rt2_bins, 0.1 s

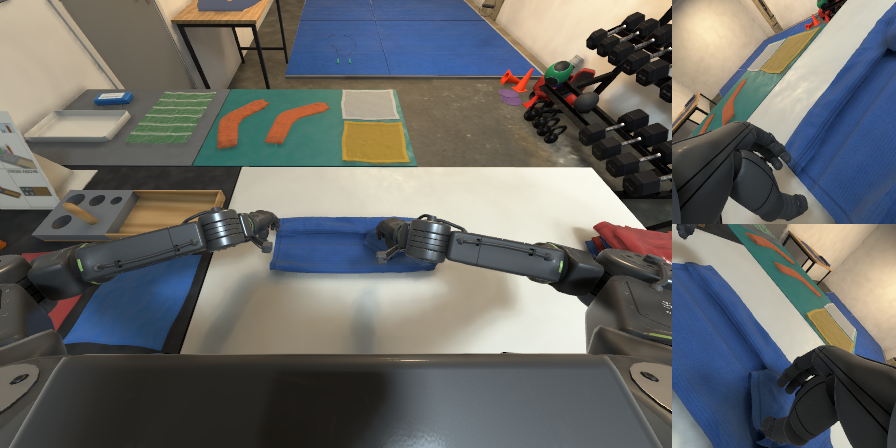R 405 -130 92, -2 -1 -100, 97 24 -2, 35, tips 12 16 104, 18 63 105, 3 64 105, -11 65 102, -23 66 92. L 436 178 84, 0 0 -100, -97 25 0, 38, tips 13 -14 105, 18 -64 106, 3 -64 106, -11 -65 102, -23 -66 92. Base. Head 0 57. Camera 123 0 621, 55 0 -84, 0 -100 0

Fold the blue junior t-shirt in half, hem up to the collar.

0 132 135 129 128 127 138 144 128 128 128 128 128 128 128 128 128 128 128 128 128 127 128 126 129 128 128 128 123 143 128 128 128 128 128 128 128 128 128 128 128 128 128 128 128 128 128 128 128 128
